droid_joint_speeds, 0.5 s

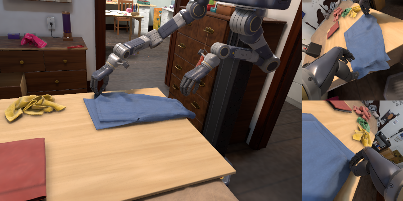R joints 13 52 -67 53 29 -44 27, 661 -47 48, 7 2 -100, 96 28 8, 0, tips 17 46 121, 20 60 126, 5 58 125, -12 52 122, -28 54 109. L joints 9 -47 -20 142 -19 -59 8, 266 163 122, 3 0 -100, -100 -6 -3, 45, tips 15 -17 124, 21 -77 125, 4 -77 125, -13 -77 121, -28 -79 109. Torso joints 604. Base. Camera 815 1025 568, -34 -82 -46, -94 34 9

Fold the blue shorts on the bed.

[-0.07, 0.02, 0.02, -0.15, 0.02, 0.24, -0.09, 1.00, 0.000, 0.000, 0.000, 0.000, 0.001, 0.002, 0.001, -0.003, -0.001, 0.000, -0.002, 0.000, 0.000, -0.002, 0.000, 0.00, 0.00, 0.00, 0.00, 0.00, 0.00, 0.00, 0.53, 0.000, 0.000, 0.000, 0.000, 0.000, 0.000, 0.000, 0.000, 0.000, 0.000, 0.000, 0.000, 0.000, 0.000, 0.000, 0.000, 0.000, 0.000, 0.000]
